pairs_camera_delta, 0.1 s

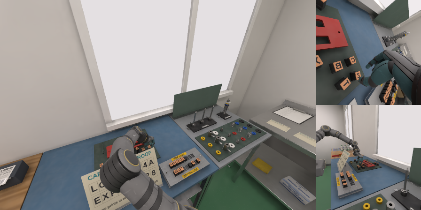R -52 288 790, 6 92 39, 67 -33 67, 17, tips 12 19 104, 13 60 105, 6 36 62. Base. Head -26 31. Camera 741, 0 -85 -52

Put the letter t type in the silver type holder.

position x=-28 y=+23 z=-10 rotation rx=+1.0 ry=+11.2 rz=+2.7 thumb thumb_x=+0 thumb_y=+0 thumb_z=+0 index index_x=+0 index_y=-1 index_z=+0 middle middle_x=+0 middle_y=+0 middle_z=+0 | base forward=+0 left=+0 turn_left=+0.0
